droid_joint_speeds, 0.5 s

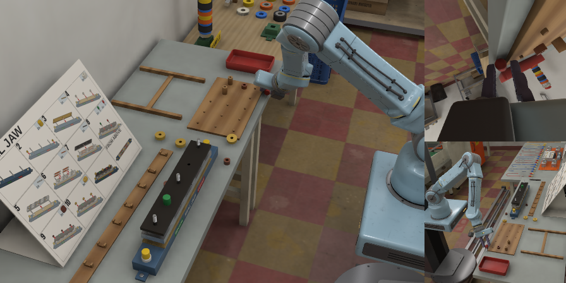R joints -9 49 -44 125 -16 -26 -81, 521 -261 16, 43 -49 -76, 90 26 34, 24. Torso joints 505. Base. Camera 238 1088 1003, 25 -71 -66, -94 -33 0

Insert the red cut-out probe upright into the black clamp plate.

[0.01, 0.01, 0.02, -0.02, 0.00, 0.01, 0.01, 0.67, 0.000, 0.000, 0.000, 0.000]
